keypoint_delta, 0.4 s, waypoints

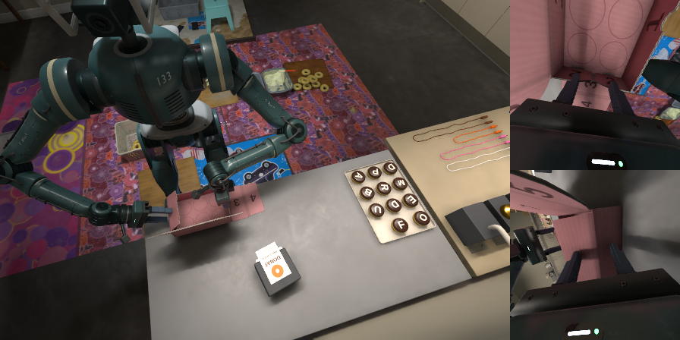R -348 872 288, 80 57 16, -53 81 -25, 54. L -136 875 355, 1 100 0, -26 0 97, 54. Base. Camera 946, -2 88 48, 100 2 0

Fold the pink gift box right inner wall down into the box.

R534481522473564462452526448 L503513497497499508500501499 B500500500
